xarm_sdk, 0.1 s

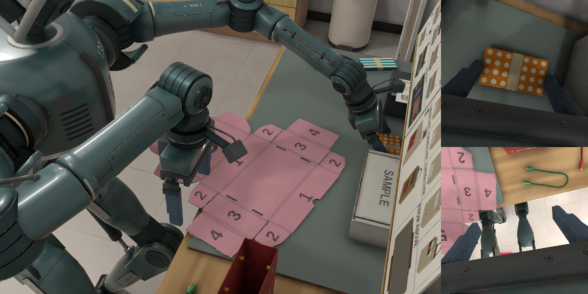R 391 -142 222, 0 0 -100, 0 -100 0, 110. L 692 332 28, 55 8 -83, 13 -99 -1, 96. Base. Camera 639 -680 851, -25 70 -67, 94 34 0
right.set_servo_cartesian([391.3, -141.9, 222.5, -180.0, 0.0, 0.0])
right.set_gripper_position(850)
left.set_servo_cartesian([691.9, 331.7, 27.6, -179.4, -33.6, 7.1])
left.set_gripper_position(739)
base.move(0.0, 0.0, 0.0)

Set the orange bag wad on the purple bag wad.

left.set_servo_cartesian([684.1, 331.0, 46.6, -179.4, -33.7, 7.1])
left.set_gripper_position(693)
